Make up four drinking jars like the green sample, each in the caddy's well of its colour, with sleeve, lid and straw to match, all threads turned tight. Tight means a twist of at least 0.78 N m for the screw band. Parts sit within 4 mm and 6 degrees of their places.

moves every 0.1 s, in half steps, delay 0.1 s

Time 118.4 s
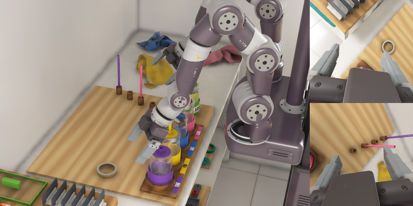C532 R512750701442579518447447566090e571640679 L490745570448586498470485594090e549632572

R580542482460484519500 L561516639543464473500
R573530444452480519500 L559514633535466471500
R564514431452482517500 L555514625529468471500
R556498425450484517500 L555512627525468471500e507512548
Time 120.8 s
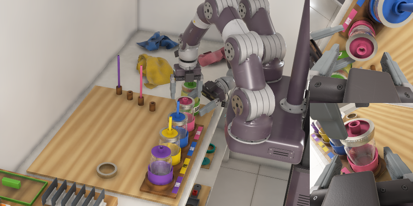C532 R540774674421534448445500584090e577690726 L534759670500600500401500484090e553651626

R463514473 L500532498
R478508481500502500474 L502520498502500500470
R492502492 L502508498
hold
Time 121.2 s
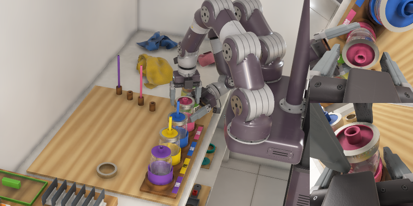C532 R533778669422534448445500584076e565693719 L534766669500600500401500484073e552654628

L504500498500500500500
R498500498 L502500498500506500500
L502500498500530500500
L502502498500558500500
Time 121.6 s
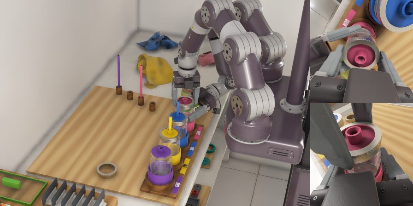C532 R533778669421534449445500584074e565694719 L534766669500600500401500485072e552655628

L502502498500586500500
L504502498500604500500
L504502498500612500500
L504502498500616500500
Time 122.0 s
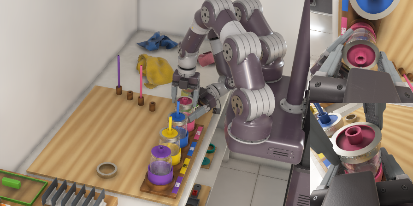C532 R533778669421534449446500584074e565694719 L534766669500600500408500540072e552655628

L504502496500616500500
L504502496500614500500
L504502496500614500500
L504502498500616500500
